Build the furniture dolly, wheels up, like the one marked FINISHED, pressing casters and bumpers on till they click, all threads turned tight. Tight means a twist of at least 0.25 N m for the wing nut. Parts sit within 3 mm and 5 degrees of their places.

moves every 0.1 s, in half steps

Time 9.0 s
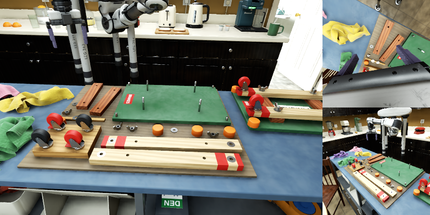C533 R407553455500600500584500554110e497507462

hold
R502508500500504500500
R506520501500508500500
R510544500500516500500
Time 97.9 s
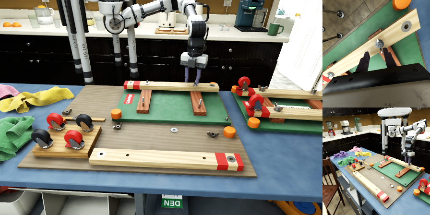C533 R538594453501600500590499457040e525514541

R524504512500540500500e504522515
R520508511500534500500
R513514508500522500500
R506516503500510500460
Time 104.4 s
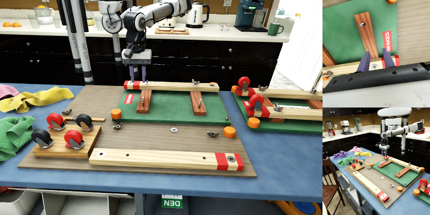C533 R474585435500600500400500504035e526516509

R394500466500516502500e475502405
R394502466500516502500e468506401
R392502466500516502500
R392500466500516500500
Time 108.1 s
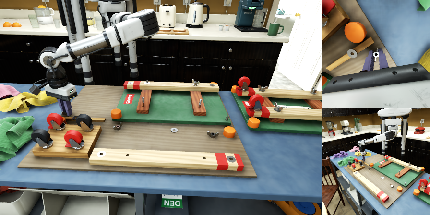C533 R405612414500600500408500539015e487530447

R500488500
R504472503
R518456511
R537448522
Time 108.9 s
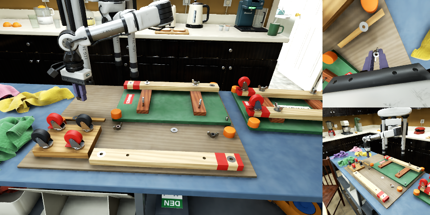C533 R422599424499600500408500539015e503522461

R591482551
R593480550
R593480550
R591480551
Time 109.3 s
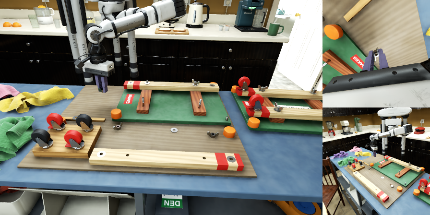C533 R439595433499600500408500539015e517518482

R589480551
R589480551
R591480553
R593480552e524502626
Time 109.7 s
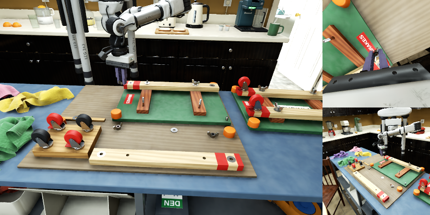C533 R461591446499600500408500539015e526516507

R591480549e514506622
R589484549e505506616
R580498546e500512601
R567514537e496514576
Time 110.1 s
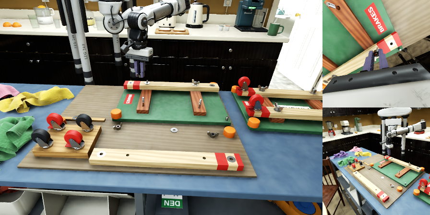C533 R479588456499600500408500539015e527518532

R541524523e498514546
R520524511
R505516505
hold
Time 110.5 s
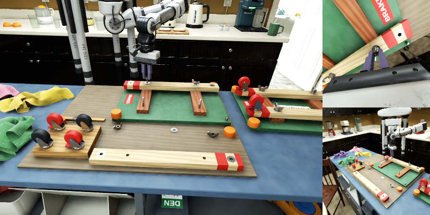C533 R485592459500600500408500539015e527520539

R500500500
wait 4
R500500498
R501502496498502500500
R500508498
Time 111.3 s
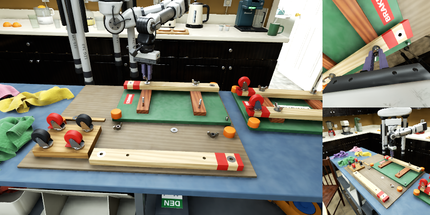C533 R485592459500600499408500540015e527520539

R500512500
R500516500
R500518500
R500512500
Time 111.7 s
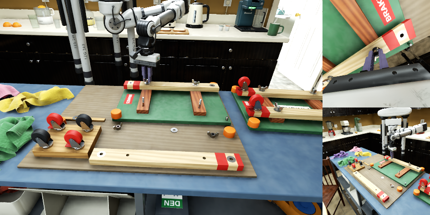C533 R485595459500600499408500540015e528522539

hold
hold
R500504498500510500500
R500504498500524500500
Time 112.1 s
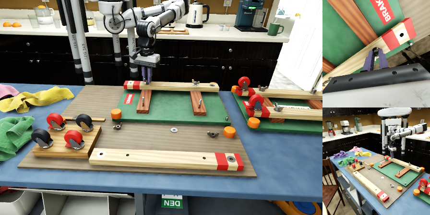C533 R485596459500600499411500545015e528522538

R500504498500546500500
R500504498500566500500
R500504500502578500500
R500504500502584498500
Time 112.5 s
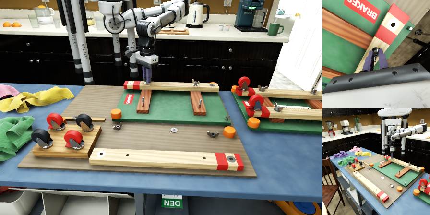C533 R485596459500600500441500581015e528523539

R500504500502584498500
R500502500502576500500
R500502498500556500500e502516498
R500502498500536500525
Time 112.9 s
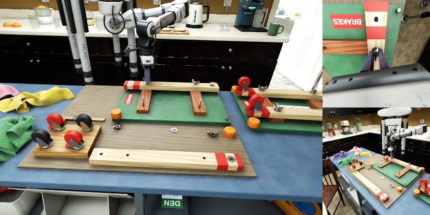C533 R485596459500600500485500599015e528525538

R502502498500518500500
hold
R500500498
hold
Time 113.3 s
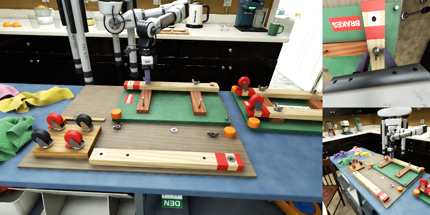C533 R485596459500600500490500599040e528526538

hold
hold
hold
R501490492
R505480485
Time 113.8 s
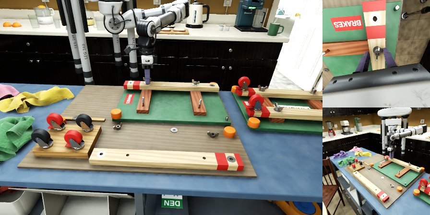C533 R485594458500600500490500599040e528526538

R520484487500494500500
R534494491500484500500
R533498487500480500500
R520500477500480500500
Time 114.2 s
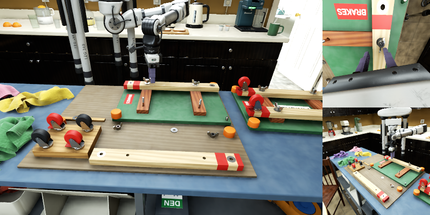C533 R491593455500600500479500598040e528525538

R509500473500482500500
R501500472500482500500
R482500475500480500500
R463500480500480500500
